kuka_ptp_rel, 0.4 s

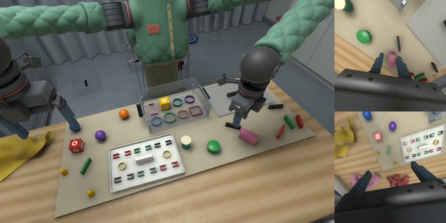R joints 117 54 -103 93 -74 98 -142, 800 -385 253, 0 0 -100, 0 100 0, 110. L joints 115 38 -114 101 108 -78 91, 786 147 106, 0 0 -100, -54 84 0, 36. Torso joints 443. Camera 1120 -127 587, -66 7 -74, 19 98 -8

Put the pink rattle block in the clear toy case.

R: PTP_REL {A1 0.05, A2 0.06, A3 0.03, A4 0.01, A5 0.03, A6 0.04, A7 -0.04}
L: PTP_REL {A1 -1.40, A2 1.03, A3 -1.60, A4 -4.43, A5 -0.54, A6 0.78, A7 -0.24}
